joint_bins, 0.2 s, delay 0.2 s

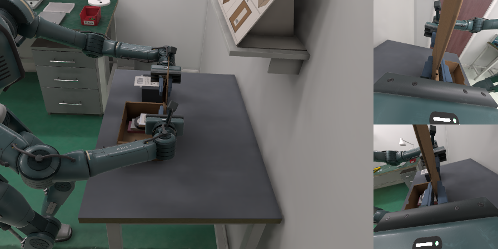R joints 65 25 -67 54 -33 64 -89, 592 -25 1000, -1 99 -16, 100 0 0, 10. L joints 57 25 -44 54 -53 76 -83, 590 78 1001, -1 -98 -17, -100 1 0, 16. Torso joints 400. Base. Camera 585 -843 1605, 8 78 -63, 100 -3 8

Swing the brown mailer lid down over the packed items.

128 128 128 128 128 128 128 18 130 130 129 123 129 134 126 30 128 128 128 128
